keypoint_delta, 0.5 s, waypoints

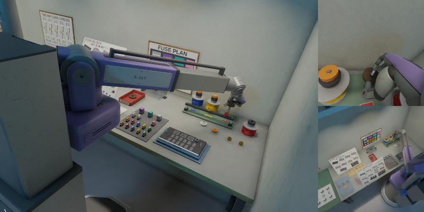R 481 560 1071, -17 94 29, 86 0 51, 18, tips 17 21 106, 17 75 105, 7 32 71, -8 28 65, -17 31 57. Base. Camera 656, 5 49 87, 100 -10 0

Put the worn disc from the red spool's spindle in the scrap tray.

R490421503509499506483499492t499507497i501491497m500501499r500500498l501500500 B500500500
